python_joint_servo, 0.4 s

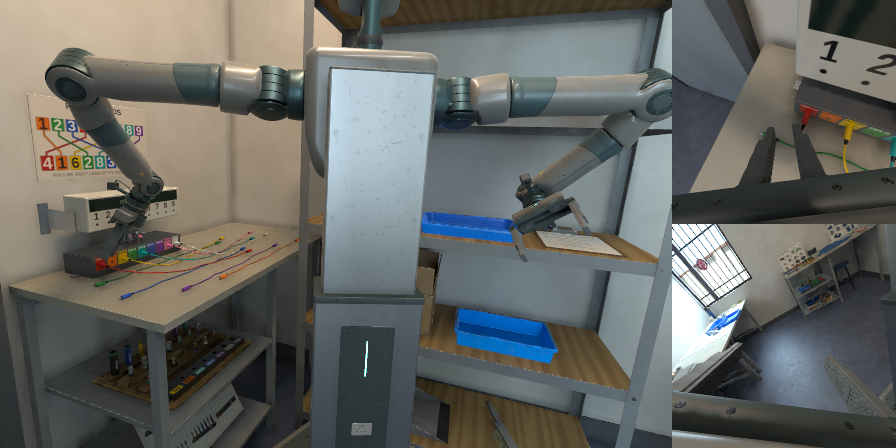R joints 69 110 -134 136 -84 93 -101, -118 -427 1048, -89 31 -33, 45 66 -60, 128. L joints 68 101 -119 113 -142 60 -45, 222 752 892, -3 50 -87, 100 9 1, 27. Torso joints 851. Base. Camera -889 128 1235, 98 -7 -20, -6 -100 4
right.servo_j([1.204, 1.927, -2.342, 2.377, -1.459, 1.623, -1.765])
right.gripper.move(0.128)
left.servo_j([1.193, 1.765, -2.078, 1.964, -2.480, 1.041, -0.786])
left.gripper.move(0.027)
torso.move(0.851)
base.move(0.000, 0.000, 0.000)

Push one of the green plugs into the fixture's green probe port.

left.servo_j([1.196, 1.708, -2.078, 1.899, -2.297, 1.138, -0.577])
